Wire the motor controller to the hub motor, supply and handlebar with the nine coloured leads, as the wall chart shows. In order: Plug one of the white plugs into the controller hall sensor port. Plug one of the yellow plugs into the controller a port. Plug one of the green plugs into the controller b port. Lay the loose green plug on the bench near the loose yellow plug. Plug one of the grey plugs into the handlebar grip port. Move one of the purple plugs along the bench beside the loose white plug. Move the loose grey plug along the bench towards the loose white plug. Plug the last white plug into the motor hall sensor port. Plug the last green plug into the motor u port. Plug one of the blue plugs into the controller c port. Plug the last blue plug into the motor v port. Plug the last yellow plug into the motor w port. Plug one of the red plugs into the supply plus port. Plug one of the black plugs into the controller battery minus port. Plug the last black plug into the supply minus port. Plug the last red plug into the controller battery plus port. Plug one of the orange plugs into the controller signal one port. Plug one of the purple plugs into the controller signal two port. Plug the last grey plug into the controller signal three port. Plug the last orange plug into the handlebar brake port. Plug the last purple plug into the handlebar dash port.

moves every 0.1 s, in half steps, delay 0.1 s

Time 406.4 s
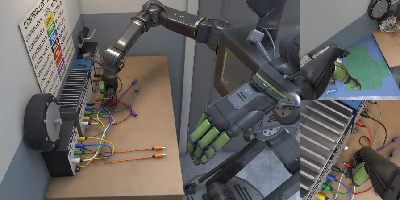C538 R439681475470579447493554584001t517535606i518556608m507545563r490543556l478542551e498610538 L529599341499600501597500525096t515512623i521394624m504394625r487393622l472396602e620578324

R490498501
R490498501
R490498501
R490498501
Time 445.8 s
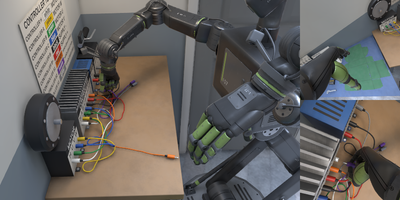C538 R442681488477583449510554583000t516536604i518556608m507545563r490543556l478542551e503610544 L529599341499600501597500525096t515512623i521394624m504394625r487393622l472396602e620578324

R524498501
R524498501500498496500
R522498499500498496500
R514498500
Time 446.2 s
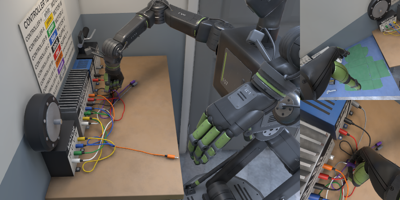C538 R447681489480583448510554583000t516536604i518556608m507545563r490543556l478542551e504611546 L529599341499600501597500525096t515512623i521394624m504394625r487393622l472396602e620578324

hold
hold
hold
R500500500500500502500
R496500498500502504500
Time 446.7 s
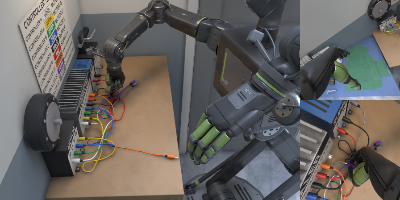C538 R447681489480583448510554583000t516536604i518556608m507545563r490543556l478542551e505611546 L529599341499600501597500525096t515512623i521394624m504394625r487393622l472396602e620578324

R492500501500504504500
R490498501500506504500
R490498499500506504500
R492500499500504504500
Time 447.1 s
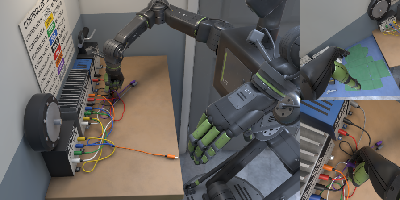C538 R445681489476583449511554583000t516536604i518556608m507545563r490543556l478542551e504611545 L529599341499600501597500525096t515512623i521394624m504394625r487393622l472396602e620578324

R492500501500504504500
R490500501500504504500
R490498501
R490498501
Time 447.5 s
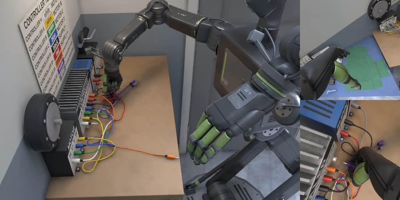C538 R443681489473582450512554583000t516536604i518556608m507545563r490543556l478542551e503611545 L529599341499600501597500525096t515512623i521394624m504394625r487393622l472396602e620578324

R490498499
R490498499
R490498501
R490498501
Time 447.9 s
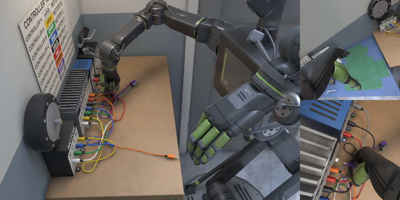C538 R440681489473582450512554583000t516536604i518556608m507545563r490543556l478542551e502611543 L529599341499600501597500525096t515512623i521394624m504394625r487393622l472396602e620578324

R490498501
R490498499
R490498499
R488498501
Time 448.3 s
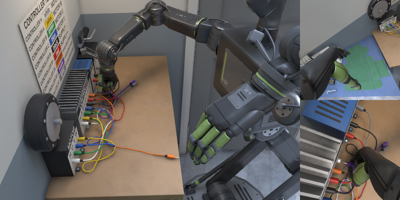C538 R438681489473582450512554583000t516536604i518556608m507545563r490543556l478542551e501611542 L529599341499600501597500525096t515512623i521394624m504394625r487393622l472396602e620578324

R490498501
R490498499
R490498499
R490498501
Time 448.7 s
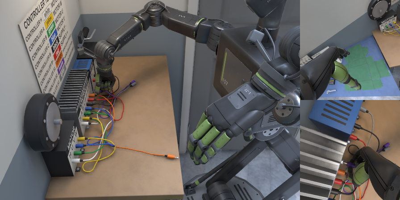C538 R435681488473582450512554583000t516536604i518556608m507545563r490543556l478542551e500611541 L529599341499600501597500525096t515512623i521394624m504394625r487393622l472396602e620578324

hold
hold
R500498500
R498498500
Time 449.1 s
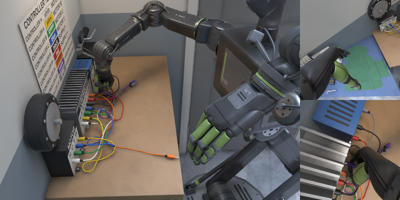C538 R434681489473582450512554583000t516536604i518556608m507545563r490543556l478542551e500611540 L529599341499600501597500525096t515512623i521394624m504394625r487393622l472396602e620578324

R496498500
R496498500
R496498500
R498498500500502500500
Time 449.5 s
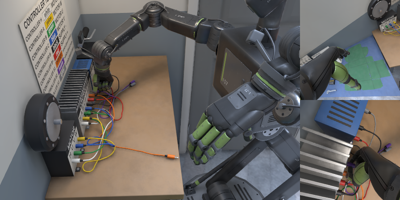C538 R433681489473582450512554583000t516536604i518556608m507545563r490543556l478542551e499611539 L529599341499600501597500525096t515512623i521394624m504394625r487393622l472396602e620578324

R498498500500502498500
R498496502500502498500
R498496502
R496496500500502500500
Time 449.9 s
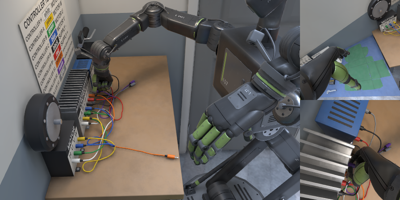C538 R433681489473583450514554583000t516536604i518556608m507545563r490543556l478542551e499611539 L529599341499600501597500525096t515512623i521394624m504394625r487393622l472396602e620578324

R496498500500502498500
R496498500
R496498500500502500500
hold
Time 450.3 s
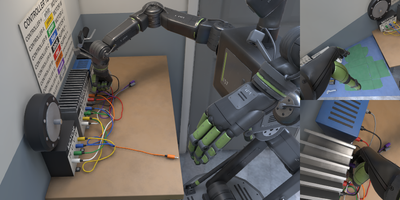C538 R432681488473583451515554583000t516536604i518556608m507545563r490543556l478542551e498612538 L529599341499600501597500525096t515512623i521394624m504394625r487393622l472396602e620578324

R494496503
hold
hold
R494498501
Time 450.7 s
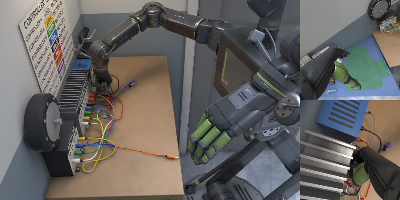C538 R432681489473583451516554583000t516536604i518557608m507545563r490543556l478542551e498612538 L529599341499600501597500525096t515512623i521394624m504394625r487393622l472396602e620578324

R490500501
R488498501e495496493
R490498501e495494493
R488498499500502498500e495496491
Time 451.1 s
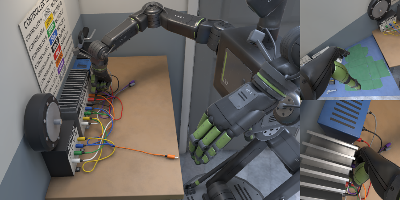C538 R431682489473583451516554583000t515537604i518556608m507545563r490543556l478542551e497611537 L529598341499600501597501525096t515512623i521394624m504394625r487393622l472396602e620578324

R484498500500506496500
R482496500500506496500
R482496500500506498500
R482498498500504498500
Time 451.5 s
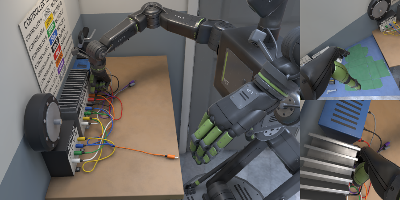C538 R430682488473584452521553582000t514537604i518557608m507545563r490543556l478542551e496611535 L529598341499600501597501525096t515512623i521394624m504394625r487393622l472396602e620578324

R480496498
R480496498500502498500t507517491i505479485
R480496498500504498500
R482496498
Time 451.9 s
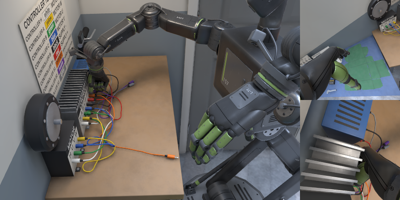C538 R429682488474584453524553581000t514538603i518556609m507545562r490543556l478542551e495611533 L529598341499600501597501525096t515512623i521394624m504394625r487393622l472396602e620578324

hold
R486496500498498502500
R492498501498494504500
R498498504501492506500
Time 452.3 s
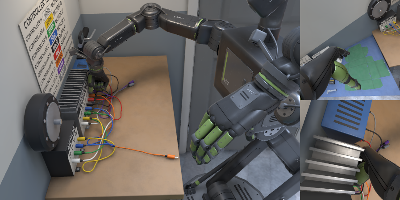C538 R429681488473584452522554581000t514538603i518556609m507545562r490543556l478542551e495611534 L529598341499600501597501525096t515512623i521394624m504394625r487393622l472396602e620578324

R504498503501492506500
R502498504
hold
R500498504
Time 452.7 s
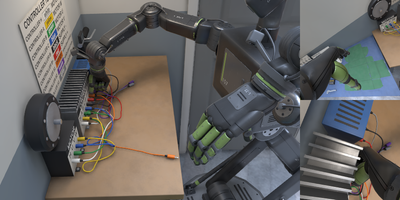C538 R429682488473583451517554582000t515538603i518556609m507545562r490543556l478542551e496611536 L529599341499600501597500526096t515512623i521394624m504394625r487393622l472396602e620578324

hold
Rt505517491
R502498502t504512495i504485489m500500502r500499502l500499501
R502496504498502500500t503502500i501497495m500499507r500498505l501498506
R508480513500500500500t502494504i500506499m500500507r500496507l501498505
R513462527502502500500t502493504i500507498m500499510r500498507
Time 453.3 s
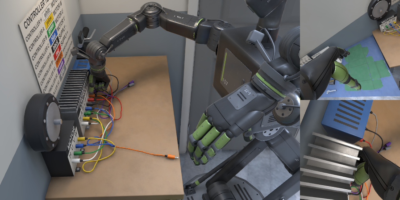C538 R430681489473583451518554582001t516536605i518559609m507544568r490541561l479540555e497611537 L528599341499600501597500525096t515512623i521394624m504394625r487393622l472396602e620578324

R520444534506520499500t502494502i500505498l500500502
R528436533510540499500i499502499r500501503
R529440527512552497500t500500499r500500502l500500502
R529446521513558494500i500499501l500500502
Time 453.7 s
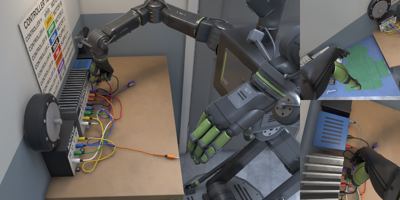C538 R435668496463586464539549578008t518530607i518564607m507543574r490540565l478540557e500606540 L529599342499600501597500525096t515512623i521394624m504394625r487393622l472396602e620578324

R532456518515562492500t499501500e494472483
R536464518513564490500e494474483
R539472520513564488500l501500501
R541482521510562487500
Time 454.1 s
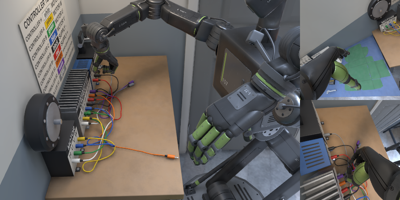C538 R442660501459591492574538556007t517531607i518563608m507543574r490540566l478539559e499601537 L529599341499600501597500525096t515512623i521394624m504394625r487393622l472396602e620578324

R541490521508562487500
R541494521508562487500
R539498521506562485500
R539502523504562483500
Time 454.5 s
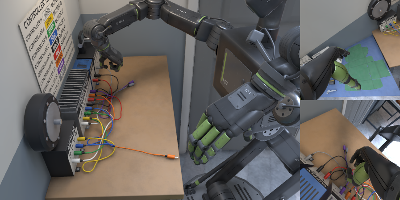C538 R451659506470594515595527518007t517531607i518563608m507543574r490540566l479539559e499602536 L529599341499600501597500525096t515512623i521394624m504394625r487393622l472396602e620578324

R539504523502562484500
R539508523502562484500
R539516521500560484500
R537524522498562484500e519514528
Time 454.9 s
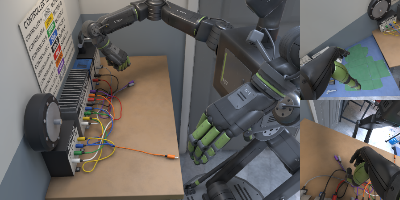C538 R460662511491596525595515473007t517531607i518563608m507543574r490540566l479539559e501605541 L529599341499600501597500525096t515512623i521394624m504394625r487393622l472396602e620578324

R533534520494562485500
R524544517492560487500
R518556512492558487500
R511560507493552489500
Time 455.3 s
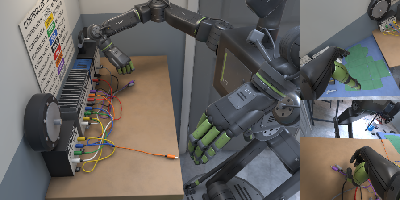C538 R466672515513597520574504433007t517531607i518563608m507543574r490540566l479539559e505610546 L529599342499600501597500525096t515512623i521394624m504394625r487393622l472396602e620578324

R506556503495536493500
R504546502496518497500
R502526500498508500500
R502508500
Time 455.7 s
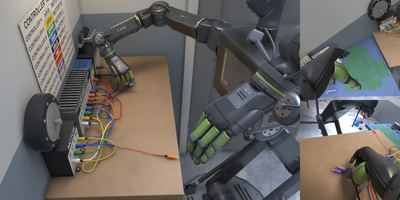C538 R467682515520597514561499420007t517531607i518563608m507543574r490540566l479539559e506615548 L529599342499600501597500525096t515512623i521394624m504394625r487393622l472396602e620578324

hold
hold
hold
hold
R504506503508498501500t500499500i500501500
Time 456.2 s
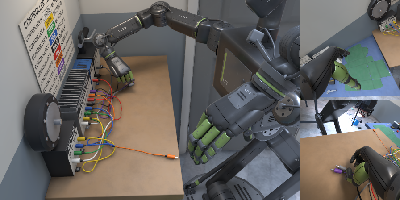C538 R467682515519597514561500420007t517531607i518563608m507543574r490540566l479539559e506615548 L529599342499600501597500525096t515512623i521394624m504394625r487393622l472396602e620578324

R507516505518496502500
R509520505523496503500
R509520507521498504500
R506522503514498502500
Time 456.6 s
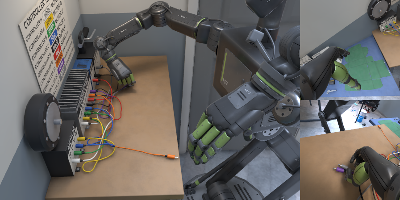C538 R468685517517595527562511422008t517531607i518564608m507543574r490540566l479539559e506615548 L529599342499600501597500525096t515512623i521394624m504394625r487393622l472396602e620578324

R504522500508498503500
R504518498
R504512498
R505508495
